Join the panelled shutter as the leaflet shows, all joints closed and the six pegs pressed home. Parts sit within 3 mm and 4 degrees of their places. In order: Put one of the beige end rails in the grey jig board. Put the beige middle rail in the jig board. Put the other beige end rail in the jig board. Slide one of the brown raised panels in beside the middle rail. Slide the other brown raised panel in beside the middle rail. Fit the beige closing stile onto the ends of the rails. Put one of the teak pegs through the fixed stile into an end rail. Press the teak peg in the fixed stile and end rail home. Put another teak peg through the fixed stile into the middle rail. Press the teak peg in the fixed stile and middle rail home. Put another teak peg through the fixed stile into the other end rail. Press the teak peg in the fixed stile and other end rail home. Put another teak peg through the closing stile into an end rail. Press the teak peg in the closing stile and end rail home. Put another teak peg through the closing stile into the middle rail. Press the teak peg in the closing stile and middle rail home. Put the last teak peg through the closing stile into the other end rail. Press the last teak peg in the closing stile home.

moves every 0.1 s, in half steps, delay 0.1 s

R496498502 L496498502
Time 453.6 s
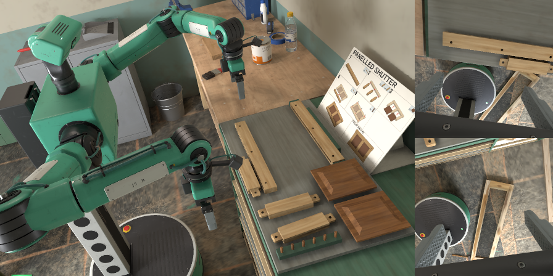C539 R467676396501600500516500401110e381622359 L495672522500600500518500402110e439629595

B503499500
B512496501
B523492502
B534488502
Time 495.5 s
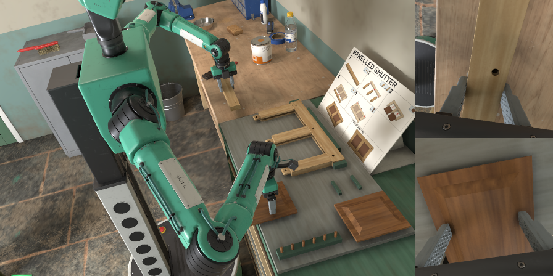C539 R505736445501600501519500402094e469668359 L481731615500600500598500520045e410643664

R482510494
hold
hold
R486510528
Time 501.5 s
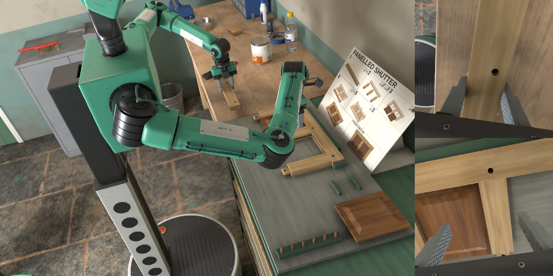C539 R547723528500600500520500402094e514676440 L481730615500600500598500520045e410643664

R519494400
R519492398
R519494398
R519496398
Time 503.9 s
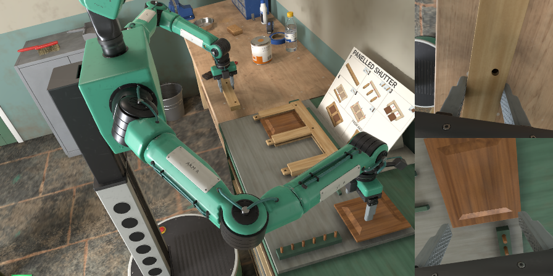C539 R570717416500600500519500402094e488660371 L481730615499600500598500520045e410643664

R522518504
R548538509
R562550515
R562550515500498498500
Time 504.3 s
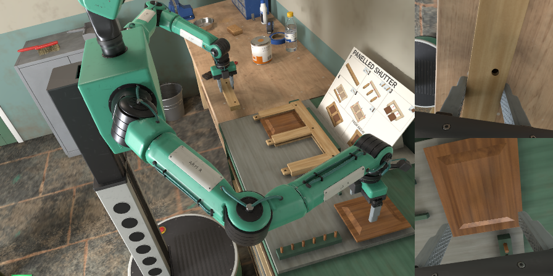C539 R573720417500600500519500402094e492663375 L481730614500600500598500520045e410643664

R542544512
R520536506
R504528504
R494520510
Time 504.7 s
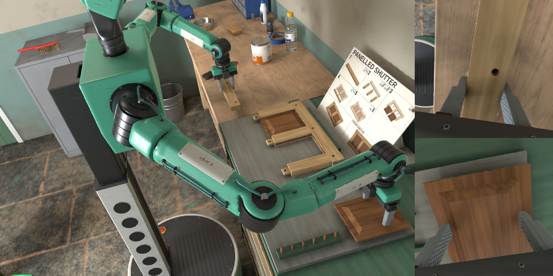C539 R585731419500600501520501402094e498667385 L481731615499600500598500520045e410643664

R484512526
R475512544e500506504
R467512550e500506502
R463512548
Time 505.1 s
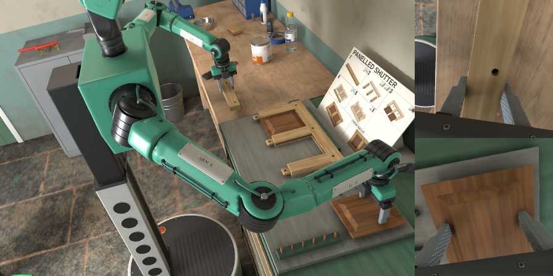C539 R583732424501600499520499402095e498668385 L481730615500600500598500520045e410643664

R454512539
R446512527
R440512513
R438514501
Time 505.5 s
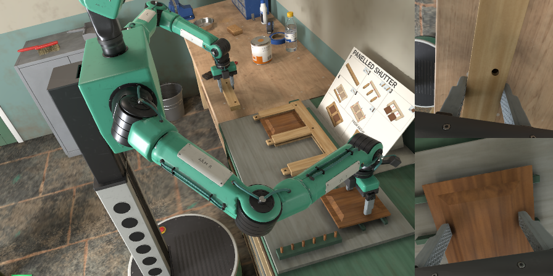C539 R575733433502600499520499402094e496669382 L481731615500600500598500520045e410643664

R436518493
R438520491
R438524493
R438524493
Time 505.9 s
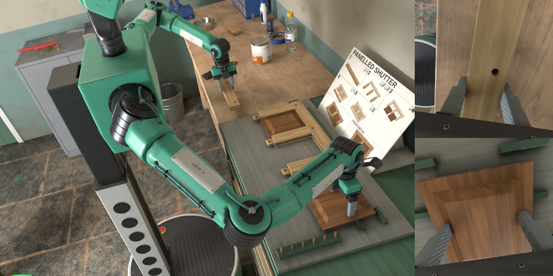C539 R563733432503600499520499402095e489669375 L481730615500600500598500520045e410643664

R434524491
R432524491e472494472
R426518497
R418516499
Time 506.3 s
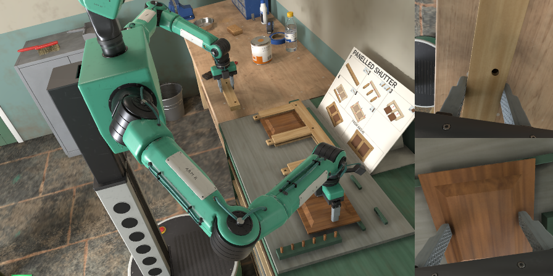C539 R551735431502600501519500402095e482667368 L481731615500600500598500520045e410643664

R414512503
R410512507
R410512515
R412512521
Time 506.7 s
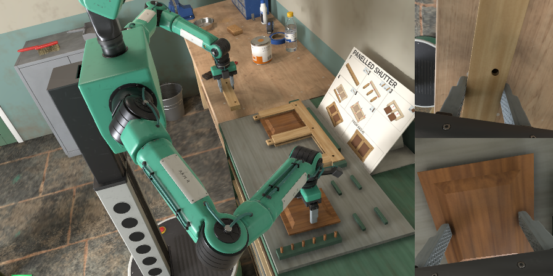C539 R534736432502600501520500402094e474664361 L481730615500600500598500520045e410643664

R414512525
R412512527
R412512527
R414512525
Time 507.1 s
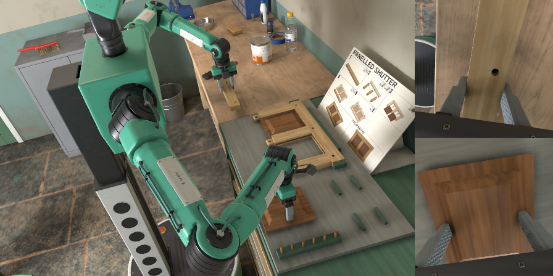C539 R519736437502600500520500402095e470664358 L481730615500600500598500520045e410643664

R424510523
R436510519e498504500
R460510510
hold
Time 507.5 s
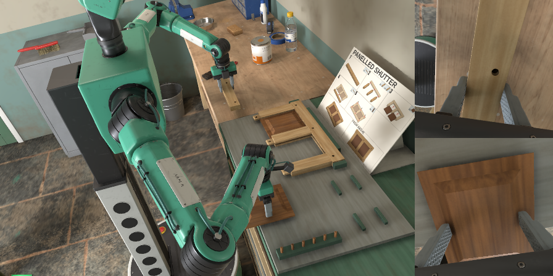C539 R504736442502600500520500402095e468664358 L481730615500600500598500520045e410643664

hold
hold
R486510528
R481510560
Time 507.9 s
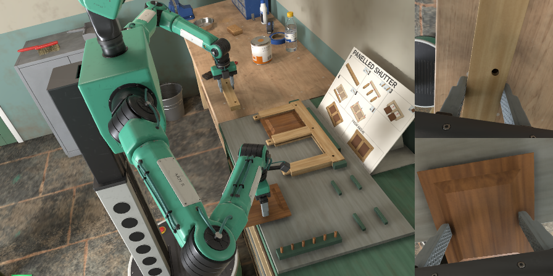C539 R501736444501600500520499402095e468664358 L481730615500600500598500520045e410643664

R479512580
R479510586
R477510590
R477510590502498502500
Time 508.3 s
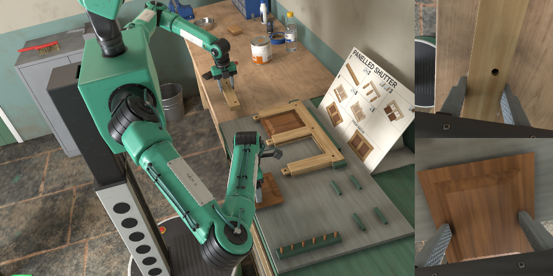C539 R497736460501600499520499402095e477675368 L481730615500600500598500520045e410643664

R477510588
R477510588e539548580
R477510588e537544582
R479510584
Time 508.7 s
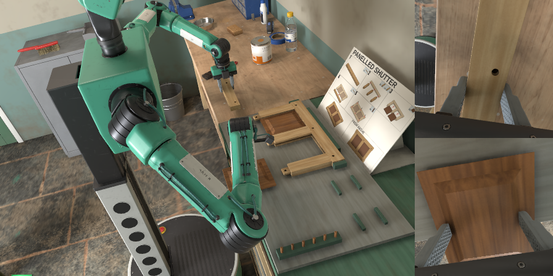C539 R494736477501600499520499402095e486687385 L481730615500600500598500520045e410643664

R491510570
R503510552
R518510532
R528510516
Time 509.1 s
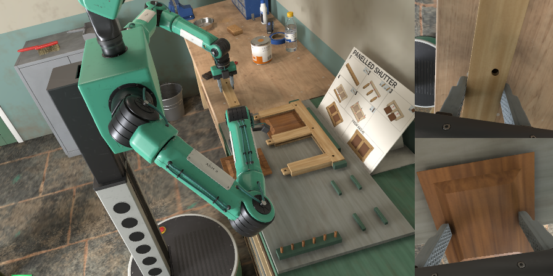C539 R493736492500600499521499402095e493693400 L481730615500600500598500520045e410643664

R522510506
hold
hold
hold
R514510500
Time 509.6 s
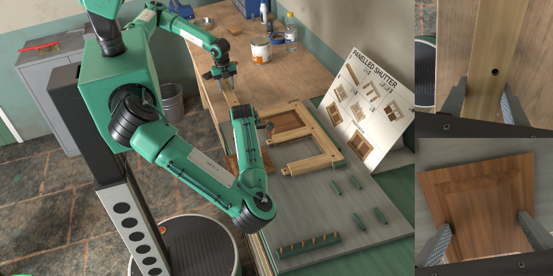C539 R496736494500600499520499402095e494693402 L481730615500600500598500520045e410643664

R526510500
R532510502
R532510502
R538510504
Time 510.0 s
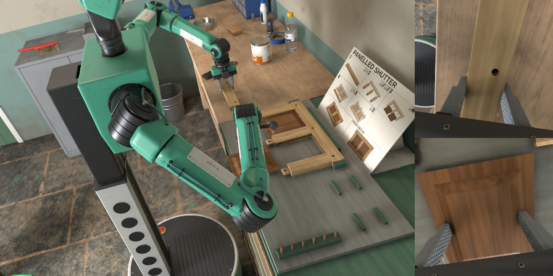C539 R500736494500600499520499402095e495692403 L481730615500600500598500520045e410643664

R546510505
R558510509
R566510511
R570510511e518486516
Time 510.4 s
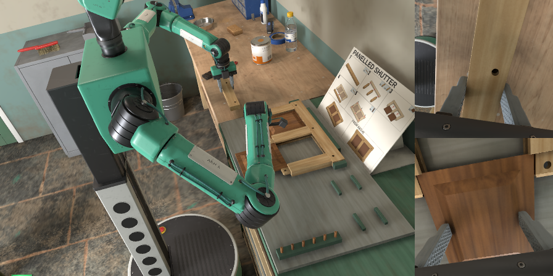C539 R510736496500600499520499402095e497691405 L481730615500600500598500520045e410643664

R572510511
R572510511
R570510509502502498500
R572510509
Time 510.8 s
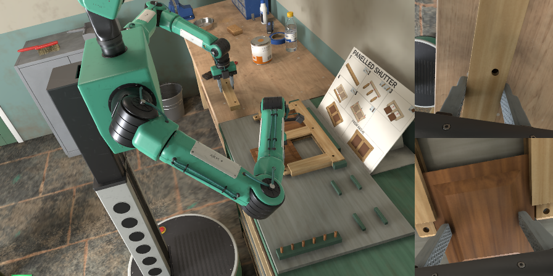C539 R523736499500600499520499402095e502688410 L481730615500600500598500520045e410643664

R572512511502500500500
R572512511
R568512511
R562510509
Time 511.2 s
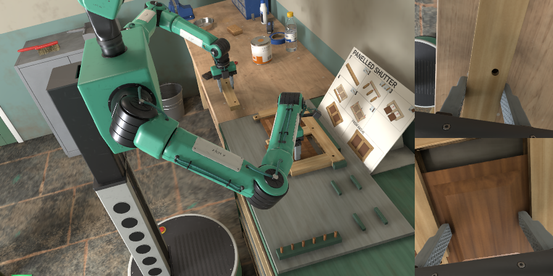C539 R540736502500600500520500402095e505685416 L481730615500600500598500520045e410643664

R554510507
R532510502
R518512500
Re502496500
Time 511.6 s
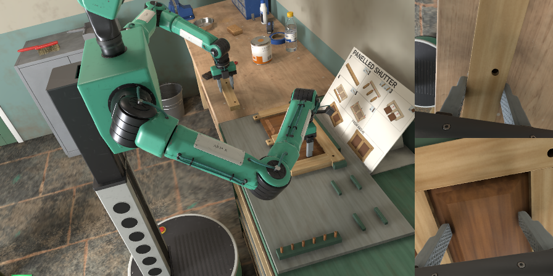C539 R549736504499600500520500402094e508684421 L481730615500600500598500520045e410643664

hold
hold
R502480496 L506496466
R502450494500500498460 L513494432e556508491
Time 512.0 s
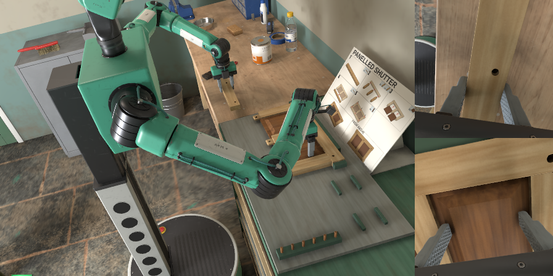C539 R550736504500600500520500402095e508683421 L481730615500600500598500520045e410643664

R500440482502500498460 L519494410e578514485
R498450464502500498460 L519492400e588518479
R497472436502500494461 L519492394e592524473
R499488412502500490500 L521492394e598522465
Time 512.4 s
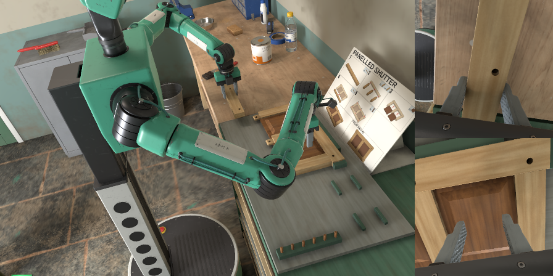C539 R551726500501600500520500402043e509679417 L485730597499600501598501520045e425646661

R499498398502500490500 L521494392498500500500e598520459
R501498394502500490500 L521494394
R501498392502500490500 L521494396
R499498392502500490500 L521494396
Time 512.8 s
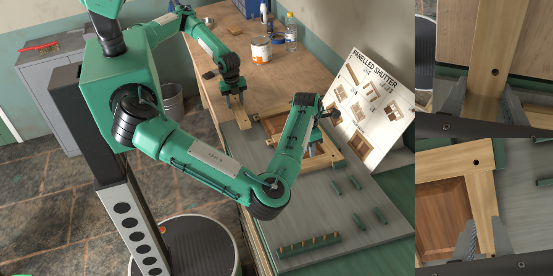C539 R551724480509600502520500402022e502676397 L490729574499600500598501520045e445651652

R499498394502500490500 L521494396
R499498392502500490500 L521494396e587518425
R501498394504500490500 L521494398e581514421
R501498396502500490500 L521494400e573516419
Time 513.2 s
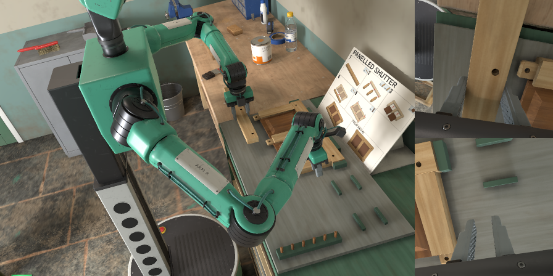C539 R551724456517599503520500402022e489672377 L495729551499600500598501520045e465656637

R499498394502500490500 L521494398e569516413
R499496396502500490500 L521494398e563514411
R499496394502500490500 L521494398e557512409
R499496396502502490500 L519494404
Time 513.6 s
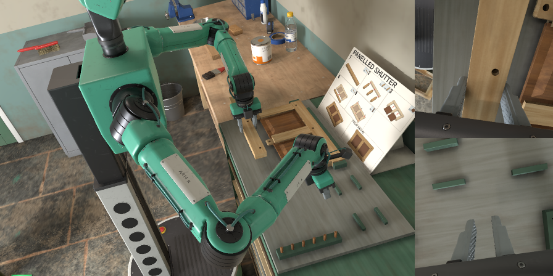C539 R552724433524597505520500402022e475663361 L500728529499600500598501520045e480660618

R499498400502502490500 L515494420
R499500408502500490500 L511496442
R499514432502500492500 L504496470498500498500
R500528460
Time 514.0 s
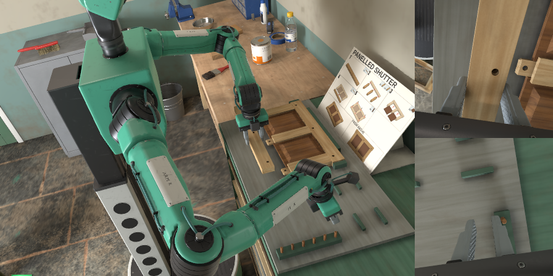C539 R552724413531595506519500402022e462653351 L504727512499600500598501520045e488662601

R500538484500500498500 L498496502
R500540496
R500526500
R498508502 L498498502502500500500
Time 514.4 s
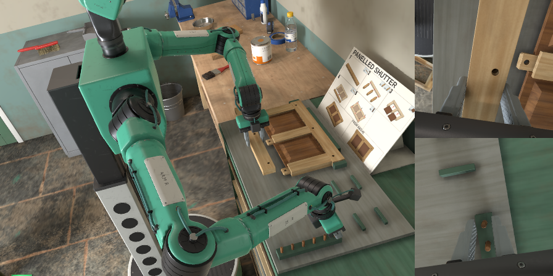C539 R552732405534594507519501402022e460653351 L504727509500600499598500520045e489662600

hold
hold
hold
hold
R498496502
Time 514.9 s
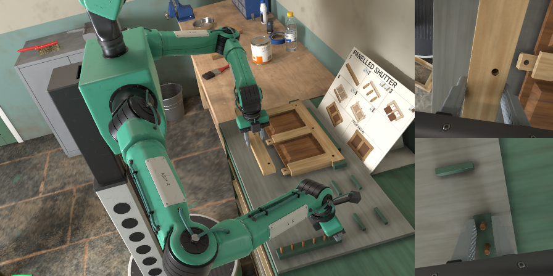C539 R552733405534594507519501402022e460654351 L504727509500600500598500520045e489662600

R498496504
hold
hold
hold
R496498502500500500478 L514514508
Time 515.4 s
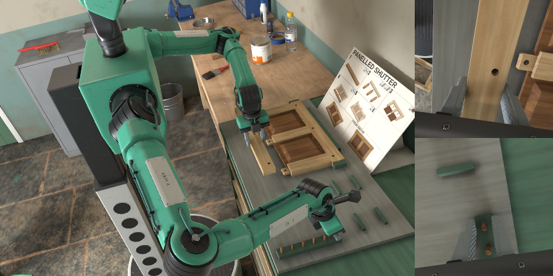C539 R553733405534594507519501402022e460654351 L504727509500600500598500520045e489662600

L528534512500498500500
R498498502 L524544512
L512544508
L506538504
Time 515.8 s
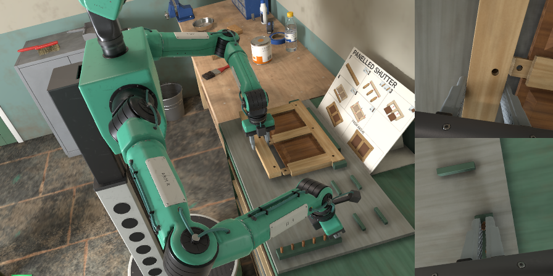C539 R552733405533594507519501402006e460654351 L509735511500600500598500521045e488665600

L504526502
L508512504
L510504504
L512502504
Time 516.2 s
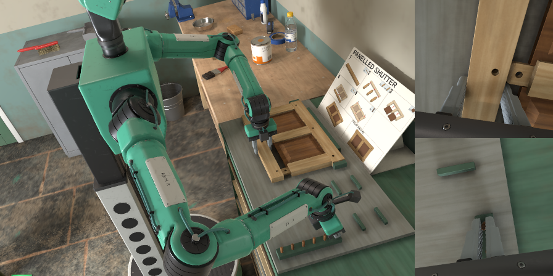C539 R552733405534594507519501402006e460654351 L511740512500600500598500521045e487668599

L512504504500500498510
L506504504500500498505
L502502502
hold
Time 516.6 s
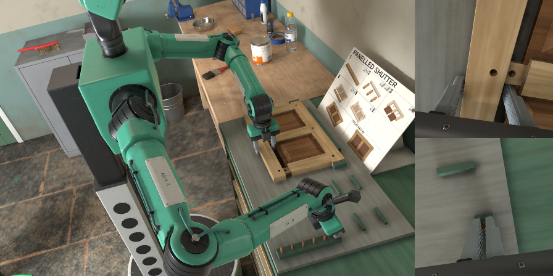C539 R552733405533594507519501402006e460654351 L513741512500600500598500521050e487667599

L498498502500500498500
L498494502502500488500
L498490502504500478500
L498488500506500470500
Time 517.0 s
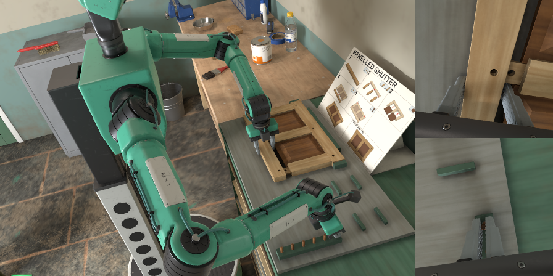C539 R552733405533594507519501402006e460654351 L513740512506600501598494521050e487667599

L498486500508500466500
L496486502508500464500
L496486502508500466500
L498488502506500474500
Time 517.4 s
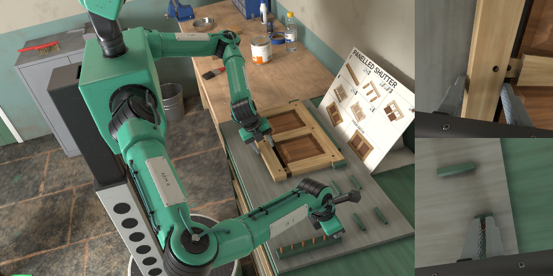C539 R552733405534594507519501402006e460654351 L513738512528596506594471520050e488665598

L502490502504500482500
L512494504
L520498506
L524498508
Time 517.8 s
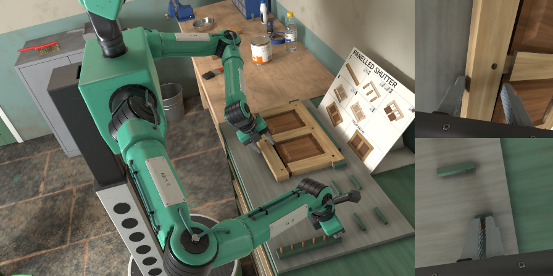C539 R552733405534594507519501402006e460654351 L515737512541591509589458519050e489664597

L522498508
L514498506
hold
hold
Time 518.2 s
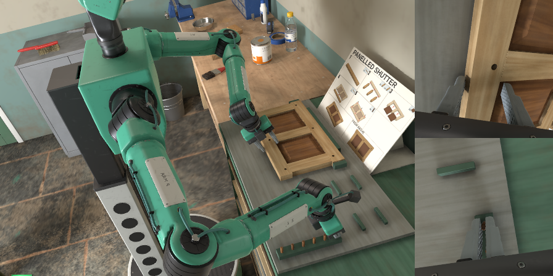C539 R552733405534594507519501402006e460654351 L519737513541591508589459519051e489663598

hold
R498482502 L490480504
R498464502 L474460508500500500500
R498452506 L462440522498500508500
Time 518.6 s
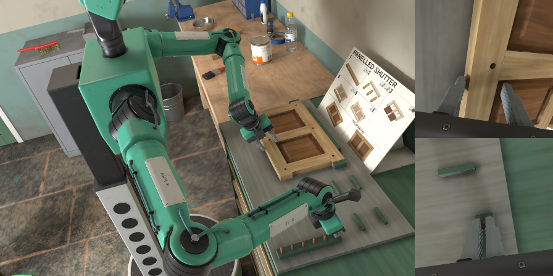C539 R553731405534594507519501402006e460654351 L517734513541591509589458519050e489663598

R496448514 L460432540498500512500
R496452534e514496506 L459442564498500514500
R499464558e528508514 L455458585498500514500
R501482584e542532526 L453476597498500512500
